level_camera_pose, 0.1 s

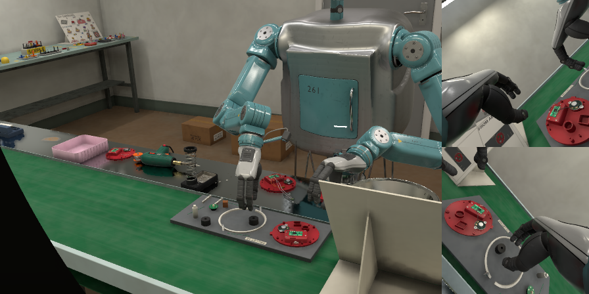R 44 553 1041, 0 100 0, -37 0 -93, 39, tips 15 19 124, 24 73 125, 6 73 125. L 200 505 936, -46 77 -44, 56 64 53, 38, tips 15 -21 124, 24 -73 125, 6 -73 125. Base. Camera 624, -2 36 93, 100 6 0
R511638510500600500463500407039t500500500i500500500m500500500 L550626484454577456556564553038t500500500i500500500m500500500 B500500500

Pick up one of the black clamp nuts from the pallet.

R511638510500600500463500407036t500502500i500498500
